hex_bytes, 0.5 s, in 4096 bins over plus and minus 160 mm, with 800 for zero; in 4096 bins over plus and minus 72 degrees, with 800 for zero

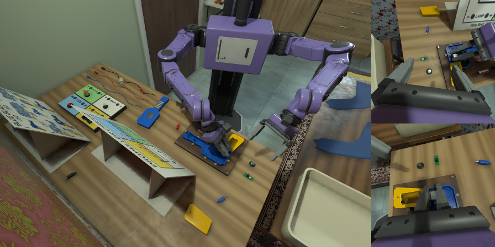R 172 654 389, 53 76 -38, -58 0 -81, 19. L 283 574 357, -52 78 -34, -55 0 84, 94. Base. Camera 707, 1 78 63, 100 -1 0

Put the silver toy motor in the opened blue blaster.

7C0805851800800800D50800800800800800800000800800800
